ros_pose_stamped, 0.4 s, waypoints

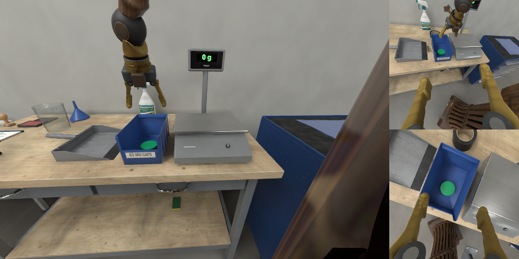R 573 -293 1127, 30 -22 -93, -60 -80 0, 100. L 386 36 1267, 30 -79 -53, -72 -55 42, 100. Camera 153 -69 1245, 59 -67 -44, -75 -66 1
right_pose: {position: {x: 0.5726, y: -0.2930, z: 1.1265}, orientation: {x: 0.931, y: -0.312, z: 0.180, w: 0.060}}
right_gripper: {position: 0.0996}
left_pose: {position: {x: 0.3864, y: 0.0360, z: 1.2668}, orientation: {x: 0.823, y: -0.298, z: 0.313, w: 0.369}}
left_gripper: {position: 0.1000}

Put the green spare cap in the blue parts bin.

finished: true
